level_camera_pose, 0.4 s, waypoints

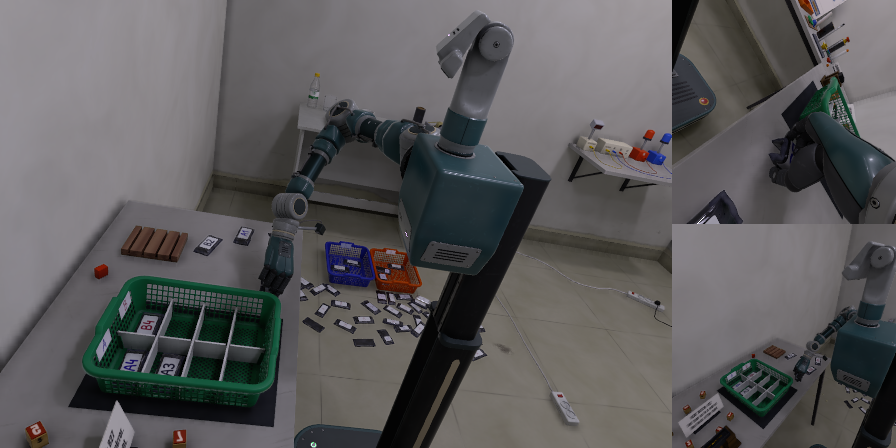R -12 762 943, -28 95 -9, 29 0 -96, 22, tips 15 21 124, 15 73 126, 6 43 70, -10 41 63, -21 40 57. Base. Camera 784, 10 49 87, 98 -21 0
R497691486472595491529500404022t500500500i500500500m500500500r500500500l500500500 B500500500

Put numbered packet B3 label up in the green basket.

R496675485471595491529499404019t500502500i500497499m500500503r500500501l500500501
